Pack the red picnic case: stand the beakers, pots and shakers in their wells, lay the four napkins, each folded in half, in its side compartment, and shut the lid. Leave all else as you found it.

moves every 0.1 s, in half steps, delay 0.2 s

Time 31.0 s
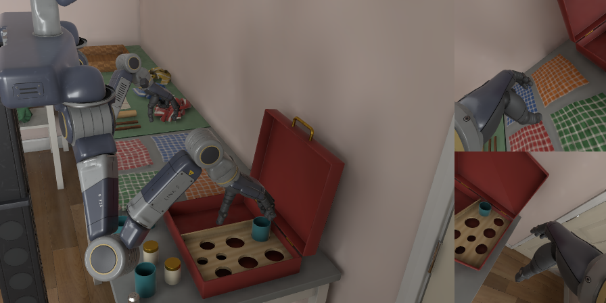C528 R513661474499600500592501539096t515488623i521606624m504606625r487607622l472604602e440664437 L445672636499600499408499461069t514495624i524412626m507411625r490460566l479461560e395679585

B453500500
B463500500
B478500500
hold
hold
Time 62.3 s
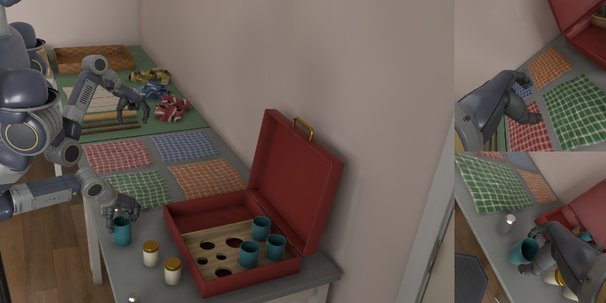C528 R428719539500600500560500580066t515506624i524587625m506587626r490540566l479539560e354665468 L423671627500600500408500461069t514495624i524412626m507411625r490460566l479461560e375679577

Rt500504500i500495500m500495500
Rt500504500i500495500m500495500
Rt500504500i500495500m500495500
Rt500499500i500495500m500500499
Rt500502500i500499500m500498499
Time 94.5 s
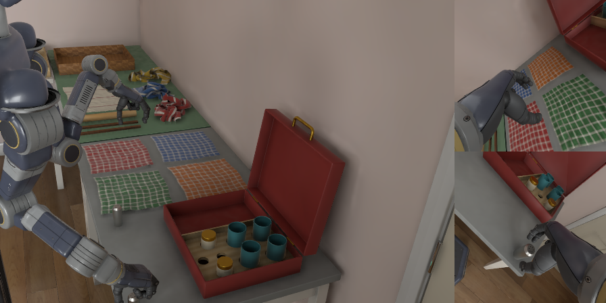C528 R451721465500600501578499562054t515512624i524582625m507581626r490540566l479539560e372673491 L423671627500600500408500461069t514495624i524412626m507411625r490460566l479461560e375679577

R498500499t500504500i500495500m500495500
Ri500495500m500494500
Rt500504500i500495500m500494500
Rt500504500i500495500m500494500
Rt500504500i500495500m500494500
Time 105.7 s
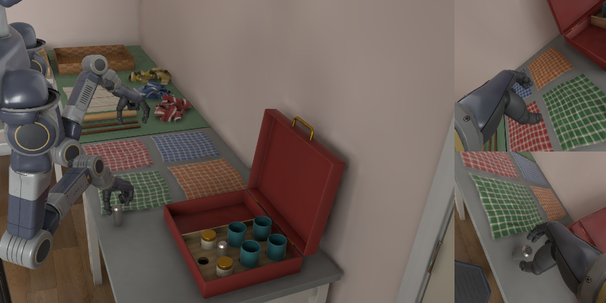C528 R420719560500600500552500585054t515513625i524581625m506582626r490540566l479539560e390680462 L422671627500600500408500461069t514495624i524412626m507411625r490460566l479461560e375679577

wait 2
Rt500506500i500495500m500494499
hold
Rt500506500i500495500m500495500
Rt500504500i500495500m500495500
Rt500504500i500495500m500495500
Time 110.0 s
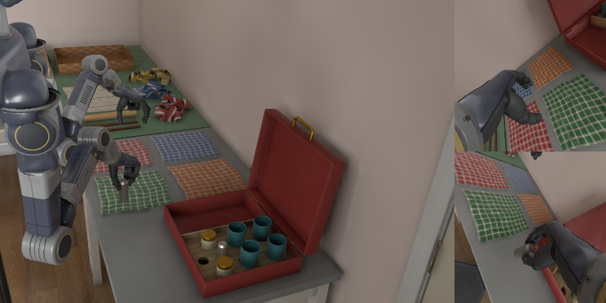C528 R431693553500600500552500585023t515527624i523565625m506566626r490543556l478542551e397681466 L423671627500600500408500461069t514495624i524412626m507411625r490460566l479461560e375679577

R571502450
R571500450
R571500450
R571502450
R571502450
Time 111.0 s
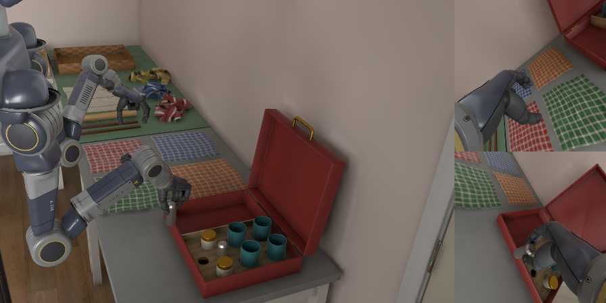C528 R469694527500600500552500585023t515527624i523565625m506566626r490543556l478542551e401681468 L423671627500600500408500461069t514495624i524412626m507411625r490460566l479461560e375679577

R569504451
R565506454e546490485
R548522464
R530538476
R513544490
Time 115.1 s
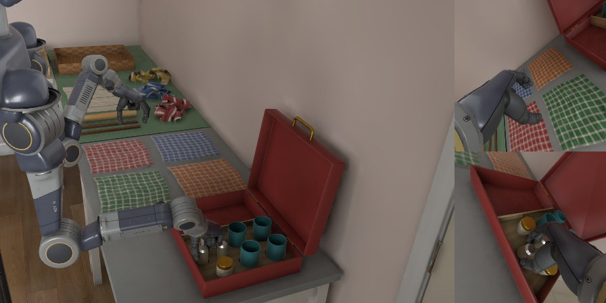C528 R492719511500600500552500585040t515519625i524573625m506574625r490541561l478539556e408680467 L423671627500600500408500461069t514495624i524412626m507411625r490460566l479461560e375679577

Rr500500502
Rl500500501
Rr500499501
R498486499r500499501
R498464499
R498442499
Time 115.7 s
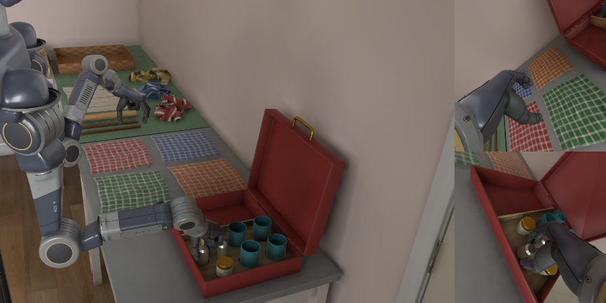C528 R492719511500600500552500585040t515519625i524574625m506574625r490541565l479539559e408680467 L423671627500600500408500461069t514495624i524412626m507411625r490460566l479461560e375679577

R496424500
R485424505500498500500
R471438512500492500500
R454458522499486502500
R437476532499480502500
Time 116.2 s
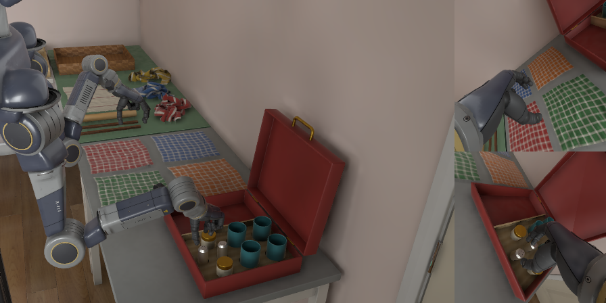C528 R491703511501600500552499586040t515519625i524574625m506574625r490540566l479539560e411680467 L423671627500600500408500461069t514495624i524412626m507411625r490460566l479461560e375679577

R424488535500476500500
R419494537500476500500
R422496536502478501500
R429494533502480501500
R441494527500482500500
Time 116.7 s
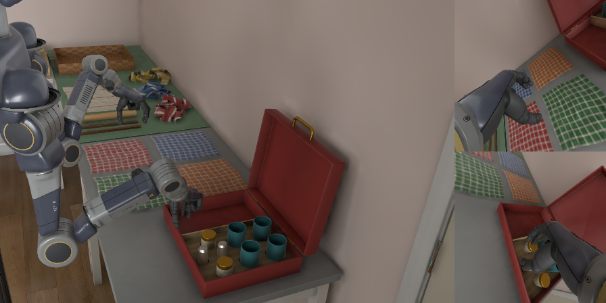C528 R474697520500600500535500594040t515519625i524574625m506574625r490540566l479539560e405681468 L423671627500600500408500461069t514495624i524412626m507411625r490460566l479461560e375679577

R451496523499486502500
R468498515499490502500
R487500505
R496500500
hold
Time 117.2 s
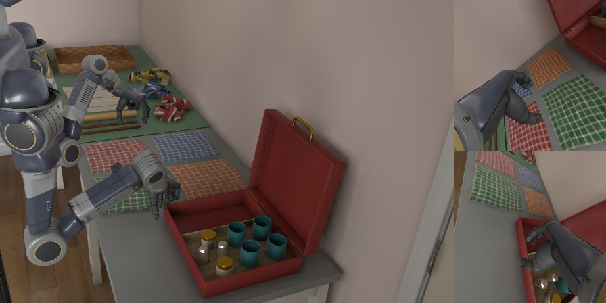C528 R459696527500600500520500598040t515519625i524574625m506574625r490540566l479539560e398681468 L423671627500600500408500461069t514495624i524412626m507411625r490460566l479461560e375679577

hold
B499504500
B498514500
B496528500
B494540500
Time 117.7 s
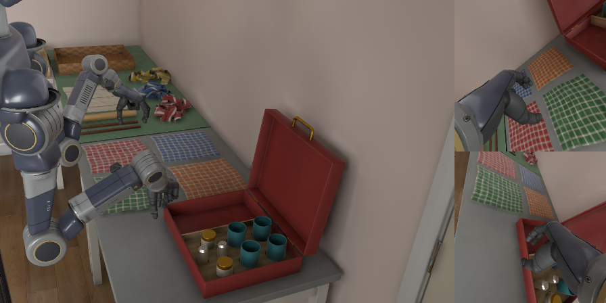C528 R458696529499600500520500598040t515519625i524574625m506574625r490540566l479539560e397681471 L422671628500600500408500461069t514495624i524412626m507411625r490460566l479461560e374679579

B492549500
B491553500
B492552500
B493547500
B494537500
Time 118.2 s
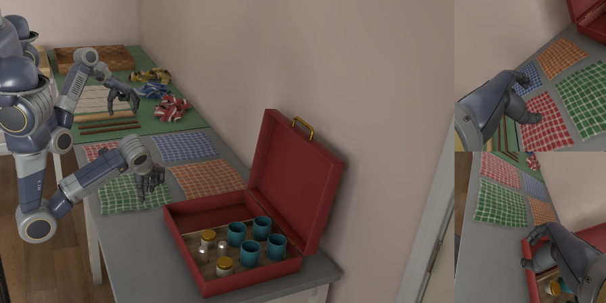C528 R444696550500600500520500598040t515519625i524574625m506574625r490540566l479539560e386681488 L408671650500600499408500461069t514495624i524412626m507411625r490460566l479461560e363679597

B496524500
B499510500
hold
hold
hold
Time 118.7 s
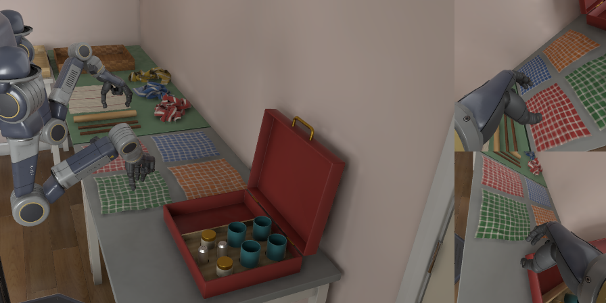C528 R436696563500600500520500598040t515519625i524574625m506574625r490540566l479539560e376681504 L400671662500600499408500461069t514495624i524412626m507411625r490460566l479461560e353679612

hold
hold
hold
hold
hold
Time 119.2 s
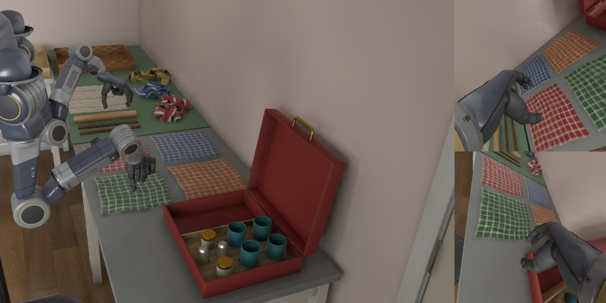C528 R437696562500600500520500598040t515519625i524574625m506574625r490540566l479539560e377681503 L401671661500600500408500461069t514495624i524412626m507411625r490460566l479461560e354679611

R491506507500496500500t500499500i500501500m500501500 L507508488500508500500t501496500i500502500m500503500
R481512518500492500500 L514518482500518500500t501488500i500510500m500512500
R477514523500492500500 L520526478500524500500t500487500i500510500m500512500
R476516525500490500500 L526530474501530498500t500495500i500510500m500505500
R472518530500488500500 L528532470501532498500t500497500m500504500
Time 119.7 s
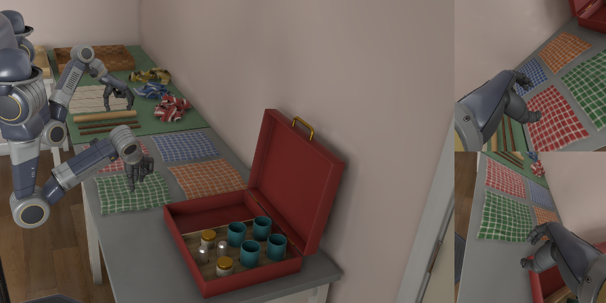C528 R435697565500600500516500599041t515519625i524575625m506575625r490540566l479539560e376681503 L403674659500600500405500469055t515488624i524418626m507419626r490460566l479461560e352679611

R470520531500488500500 L529532469500530500500t500501500i499501500m500502500
R469522532501488498500 L530534469500530500500t500495499i499502499m500505499r500500499l500500499
R468524534503486499500 L528534470500532500500t500499500m500501500r501500500l500501500
R466522533502486501500 L527532472501532498500t500496500i500503500m500502500r500500499l500500499
R466522533500486500500 L528532470501530498500t500500501i501499500m500499500r500500501l500500501
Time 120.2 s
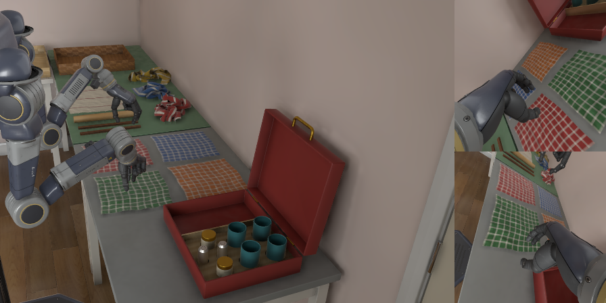C528 R427703574500600500505500600042t515518625i524575625m506575625r490540566l479539560e374681503 L412684651500600500400500499042t515482624i523425625m507425625r490460566l479461559e349680608

R468522534500488500500 L528532470500530500500
R470520535500488500500 L528532470500532500500t500501500
R471522533500486500500 L530532471500532500500
R469522532502486501500 L530532471500530500500
R466522533503488499500 L528532470501530498500
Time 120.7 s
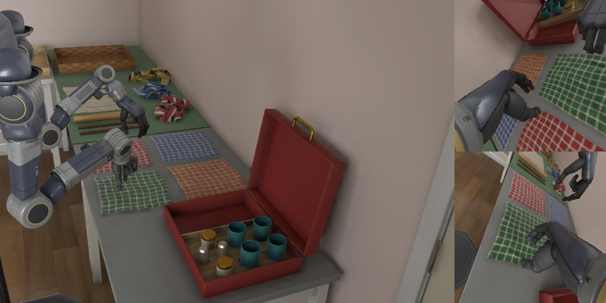C528 R418710584500600499492501600042t515518625i524575625m506575625r490540566l479539560e377681502 L420693643500600500404500529042t515481625i524425625m507425625r490460566l478461560e349680608

R466522533501488498500 L526532470501530498500
R469520532500486500500 L528532470500532500500
R471520533502486501500 L530532471500532500500
R470522535502486501500 L530534471500530500500
R469522532500488500500 L528532470499530497500
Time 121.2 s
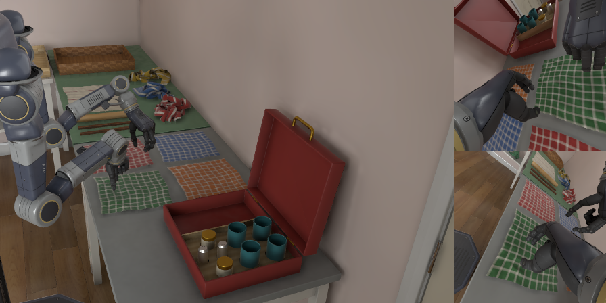C528 R409717595500600500477500597042t515518625i524575625m506575625r490540566l479539560e384681503 L429704635499600500419500559042t515482624i524425625m507425625r490460566l478461560e354679610

R471520527500488500500 L528532470499530497500
R475520522502490501500 L527532472500530500500
R484522517503494499500 L528532470500532500500
R489524511501496498500 L528532470501532498500
R491522505 L528532470501530498500
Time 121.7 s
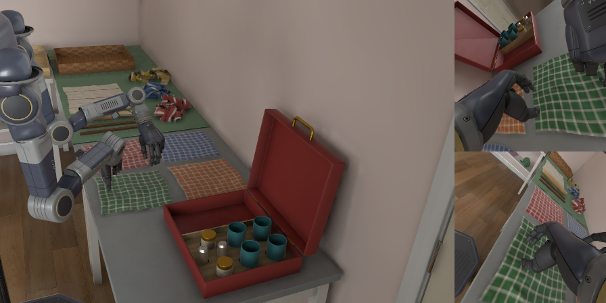C528 R402723602500600500468500595042t515518625i524575625m506575625r490540566l479539560e390680506 L438713627500600499441500581042t515482624i524425625m507425625r490460566l478461560e361676613

R495518502 L528532470500530500500
R498518499 L524532475500528500500
R499518497 L519534480501524498500
R499516497 L512536488
R498512499 L503534493500504500500
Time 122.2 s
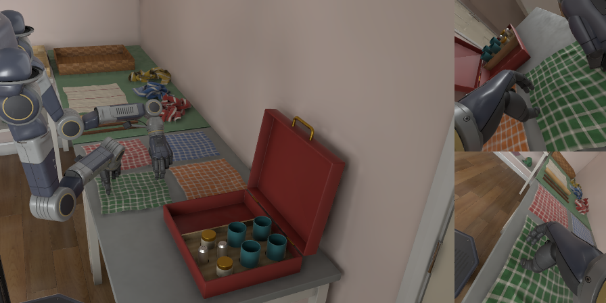C528 R401728603500600500467500594042t515518625i524575625m506575625r490540566l479539560e390680506 L445722621500600500463500593042t515482624i524425625m507425625r490460566l478461560e369673616

R498510499 L499530497
R498508499 L498526499
R498508499 L498520499
R499506497 L499514497
L499508497
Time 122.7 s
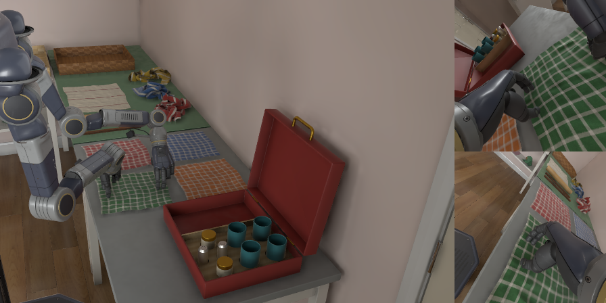C528 R401732603500600500467500594042t515518625i524575625m506575625r490540566l479539560e390680506 L446731619500600500467500594042t515482624i524425625m507425625r490460566l478461560e371671617

R498500499 L498502499
L498498499
hold
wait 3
L499496497
hold
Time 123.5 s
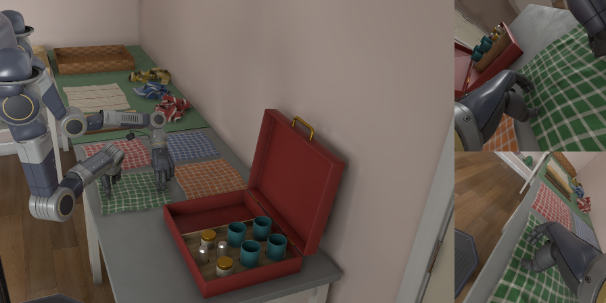C528 R401733603500600500467500594042t515518625i524575625m506575625r490540566l479539560e390680506 L446733619500600500467500594042t515482624i524425625m507425625r490460566l478461560e372671617

hold
L498500499
hold
hold
R499502497 L498500499
L498502499
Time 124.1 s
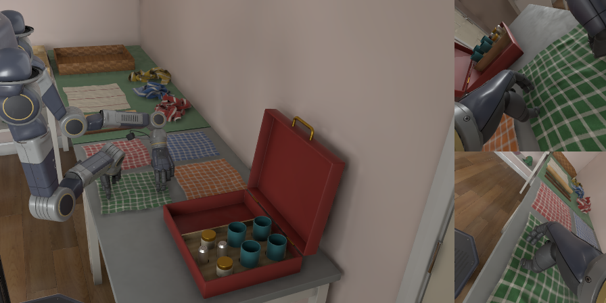C528 R401733603500600500467500594042t515518625i524575625m506575625r490540566l479539560e390680506 L446732619500600500467500594042t515482624i524425625m507425625r490460566l478461560e372671617

R498502499 L498504499
R500502500
R498504499 L498502499
L498504499
R499504497t499501499
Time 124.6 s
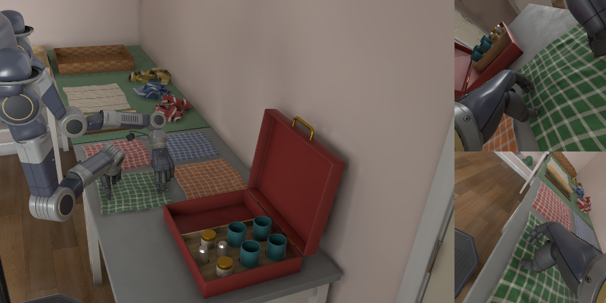C528 R401733603500600500467500594042t515518625i524575625m506575625r490540566l479539560e390680506 L446733619500600500467500594042t515482624i524425625m507425625r490460566l478461560e372671617

Rm500501500 Li499500500
hold
Lm499500501
Rt500504500i500496500m500496500 Lt500495500i500504500m500504500
hold
Rm500495500 Li500504500m500505500
Rt500504500i500495500m500495500 Lt500495500i500504500m500505500
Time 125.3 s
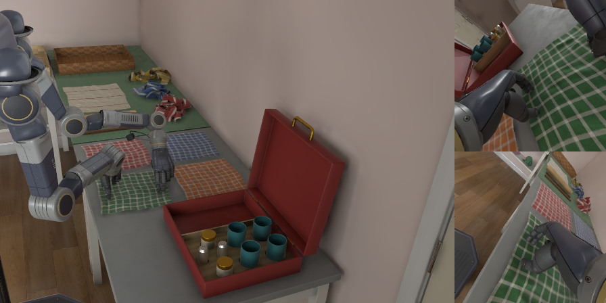C528 R401733603500600500467500594041t515519624i524575625m506575625r490540566l479539560e390680506 L446733619500600500467500594041t515482624i523426625m506425625r490460566l478461560e372671617

Rm500495500 Lt500495500i500504500m500504500
R499504497t500504500i500495500m500495500 Lt500494500i500504500m500505500
Rt500504500i500499500m500495500 Li500504500m500505500
Rm500495500 L499504497t499493499i500504500m500505500
Rt500503500m500495500 Lt499493499i500505500m500505500
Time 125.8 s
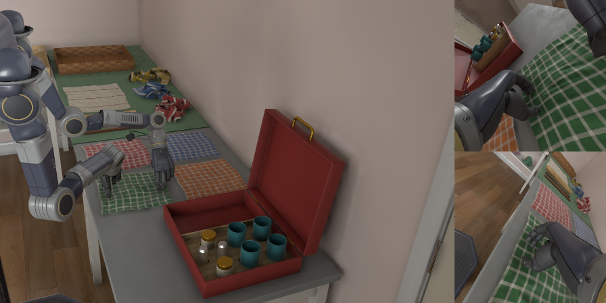C528 R401733604500600501467499594031t515524624i524573626m506566625r490540566l479539560e390680506 L446733620500600500467500594033t516480625i524431625m506432625r490460566l478461560e372671617

Rt500504500m500495500 Lt499492499i500505500m500505500
Rm500495500 Lt500494500i500505500m500505500
Rt500504500m500495500 Lt500496500i500506500m500505500
Rt500505500m500495500 Lt500496500i500507500m500505500
Rt500505500m500495500 Lt500495500i499502499m500505500
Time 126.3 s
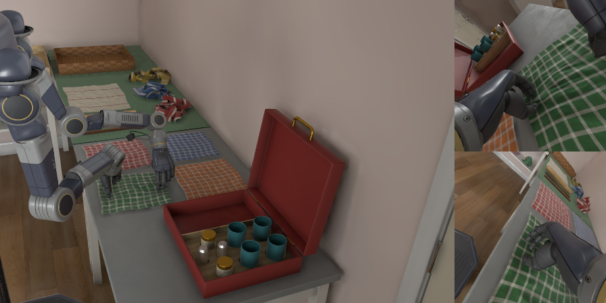C528 R401733603500600501467499594024t515527624i524575626m506558625r490540566l479539560e390680506 L446733619500600500467500594018t515472624i524436626m506441625r490460566l478461560e372671617

Rt500506500m500495500 Lt500495500i499502499m500505500
Rt500501500m500495500 Lt500495500m500505500
Rm500495500 Lt500495500m500505500
Rt500509498i499496499m500498499 Lt500495500m500505500
Rt501520494i499490498m499495496r500500498l500501498 Lt500495500m500504500
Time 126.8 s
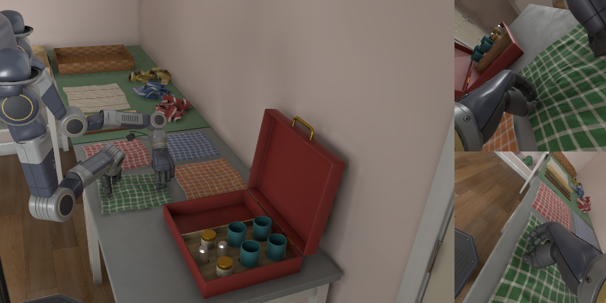C528 R402733603500600500467500594018t515529625i524573626m506551625r490540566l479539560e390680506 L446733619500600499467501594009t515466625i524436626m507448625r490460566l478461560e372671617

Rt503530489i498486497m499491493r500500497l501500497 Lt500494499
Rt503527489i499488497m499490494l501500497 Lt500493499m499502499
Rt502517492r500500497l501501497 Lt499493500
Rt500509496i500494498r500500497l501500498
Rt497487507i501501502m501506505r500500504l500500503 Lt500488495i499506498m499508496r500500498l501500499
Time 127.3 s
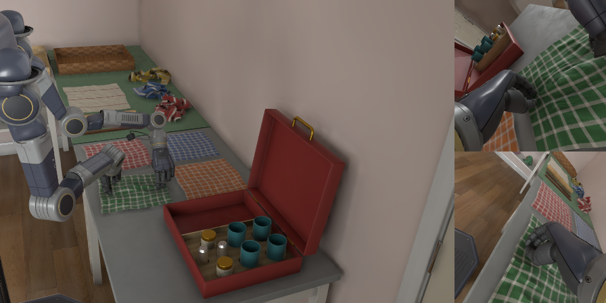C528 R401734603500600500467500594000t518551618i523561623m506543621r490540563l479539557e390680506 L446733619500600499467501594003t516462625i524438626m507450627r490460566l478461560e372671617

Rt497488507 Lt502478490i498512496m499514493r500500497l501500497
Rt497491506i501500502 Lt503470484i498515494m498518490r500500497
Rt497498503i500498501 Lt503471486i498512496r500500497l501500497
Rt497501501i500497501l500500501 Lr500500497l501500497
Rt497501500i500496500 Lr500500497
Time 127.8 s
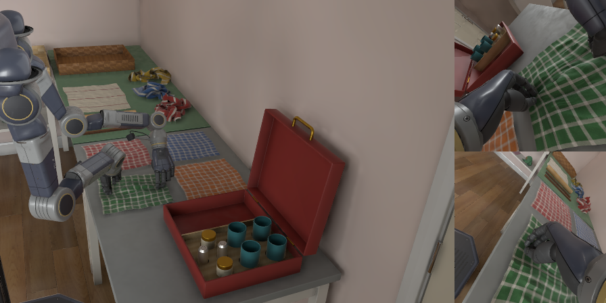C528 R401733604500600500467500594000t518545623i523560625m506543623r490540566l479539559e390680506 L446733619500600500467500594000t516457624i523443624m505452625r490460564l479461558e372671617

R498500499500500500500i500494500 L498500499500500500500r500500497l500500498
Ri500494499 Lr500500497l500500498
Ri500493499 Ll500500498
Ri500492499 Lr500499498l500499498
Ri499492499
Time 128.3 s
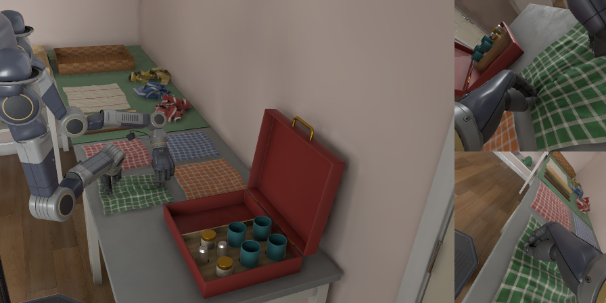C528 R402733604500600501467499594000t518547624i524557626m506545624r490540566l479539560e390680506 L446733620500600500467500594000t517457624i523444624m506452626r490460559l479461554e372671617

Rt497499500i499491498
Rt498507497i497492497m500499499r500500499l500500499 Lr499499499l500499499
Rt500518492i496487495m499494497r500500497l500500497
Rt501527486i494483492m499490494 Lr500499499l500499499
Rt502526487r500500497l501500497 Lr500499499
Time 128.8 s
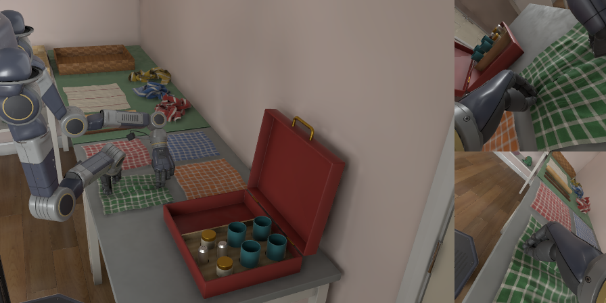C528 R401733604500600501467499594000t517546624i525553627m506544623r490540566l479539560e390680506 L446733620500600500467500594000t517457624i523444624m506452626r490459557l479460552e372671617

Rr500500497l501501498 Lr500498499
Rr500500497l501501498
Ri502480492r500500497l500500498
Rr500500497l500500498
Rl500500498
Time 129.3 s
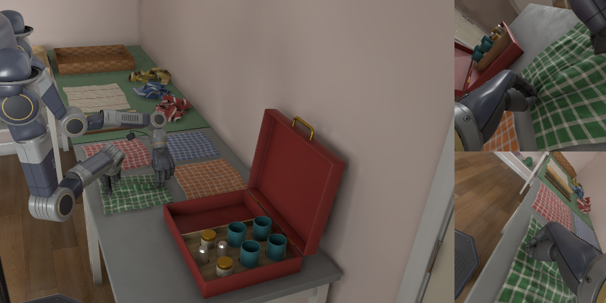C528 R401733603500600500467500594000t515548623i517556627m505539620r491540560l479540555e390680506 L446733620500600500467500594000t517457624i523444624m506452626r490457556l478459551e372671617

Rr500501498l500501498
Rr499501498l500501498
hold
Rr499501499l500501499
hold
Rr500502499
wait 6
R504494500
R506488501
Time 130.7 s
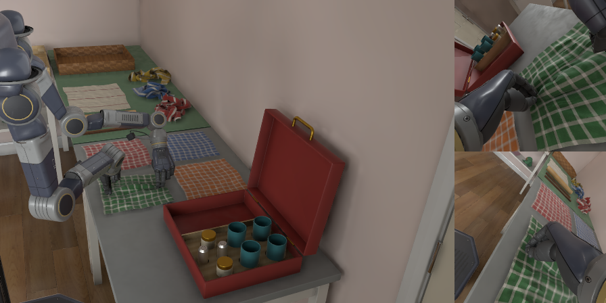C528 R401733603500600500467500594000t515548623i517556627m505539620r490543556l478542551e390680506 L446733620500600500467500594000t517457624i523444624m506452626r490457556l478459551e372671617

R504484502500500500500
R502486501498498499500
R500490500
Rt500501499i506491498m501509504
Rt500499499i506493498m500510504r500500501l500499501
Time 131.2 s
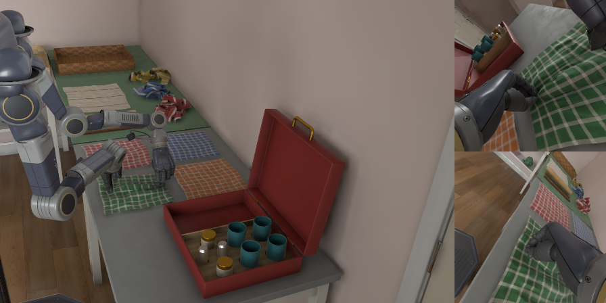C528 R402730604500600499466501594000t515548623i517556627m505539620r490543556l478542551e391680507 L446733620500600500467500594000t517457624i523444624m506452626r490457556l478459551e372671617

Rt499496500i504494499m500510505r500499503l501499503
Rt498496500i500496499r500498505l501498504
Rt498493501i500501500m500510504l501499504
Rt498478503i502516502m500523505r500499504l500499504
Rt499466502i501532501m500539504r500499505l500499504
